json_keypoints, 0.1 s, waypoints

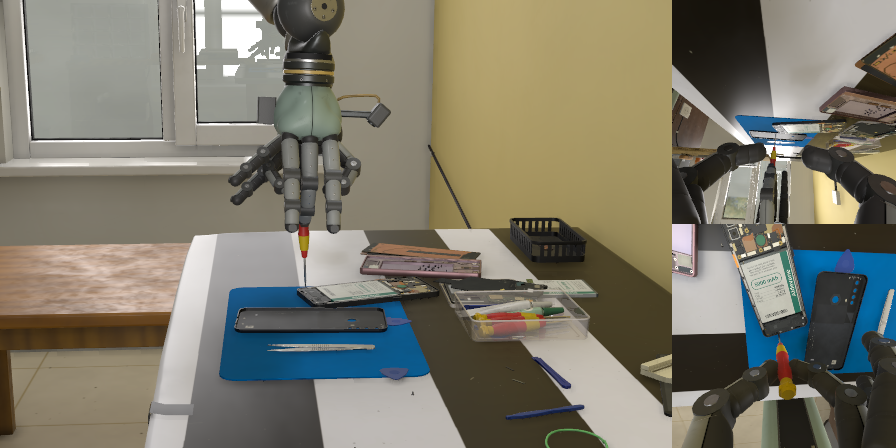R 335 76 808, -4 -9 -99, 12 -99 9, 6, tips 0 -12 144, 23 78 145, 0 11 146, -23 78 145. L 349 270 789, 0 -71 -71, 100 0 0, 29, tips 0 24 129, 23 -102 129, 0 -23 131, -23 -103 129. Base. Camera 322 -1054 1051, 4 97 -22, 100 -4 0
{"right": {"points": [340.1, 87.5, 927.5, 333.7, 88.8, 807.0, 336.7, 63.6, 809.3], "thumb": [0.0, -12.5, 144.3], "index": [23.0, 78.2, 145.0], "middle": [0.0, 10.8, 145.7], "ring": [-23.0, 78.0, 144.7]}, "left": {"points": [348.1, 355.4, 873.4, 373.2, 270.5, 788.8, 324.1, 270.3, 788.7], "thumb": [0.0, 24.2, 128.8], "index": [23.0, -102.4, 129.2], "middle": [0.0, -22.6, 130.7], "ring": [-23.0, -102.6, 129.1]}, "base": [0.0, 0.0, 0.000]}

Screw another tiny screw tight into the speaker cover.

{"right": {"points": [329.3, 86.6, 926.6, 326.5, 79.5, 806.4, 343.8, 69.7, 808.2], "thumb": [0.0, 5.8, 135.8], "index": [23.0, 77.9, 145.1], "middle": [0.0, -18.4, 129.6], "ring": [-23.0, 78.3, 144.6]}, "left": {"points": [348.0, 354.6, 873.3, 373.1, 270.2, 788.0, 323.3, 270.0, 788.1], "thumb": [0.0, 24.2, 129.2], "index": [23.0, -101.6, 130.0], "middle": [0.0, -22.7, 130.7], "ring": [-23.0, -102.6, 129.2]}}
